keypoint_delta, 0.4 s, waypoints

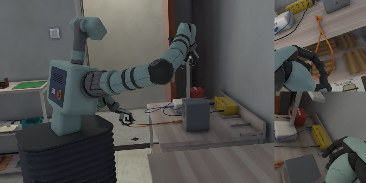R 227 244 1273, -25 96 13, 74 10 66, 37, tips 13 5 95, 13 74 96, 5 37 62. L -86 571 1400, 14 93 -35, -93 0 -37, 0, tips 17 -32 91, 19 -43 93, 5 -38 53. Base. Camera 574, -2 26 97, 100 6 0

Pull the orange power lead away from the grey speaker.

R500500500m500500500 L497504500499501500499501500t499496498i498504497m500501501
